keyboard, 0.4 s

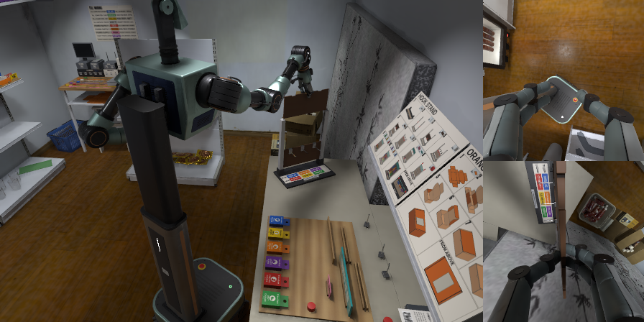R 322 603 1535, 25 95 20, -40 -9 91, 0, tips 0 -10 145, 12 7 146, -12 6 147. L -496 907 1316, -32 93 -18, 10 22 97, 39, tips 0 29 146, 12 -28 146, -12 -28 147. Base. Camera 1878, -2 55 84, 100 3 0

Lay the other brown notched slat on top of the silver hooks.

R> f9 s1
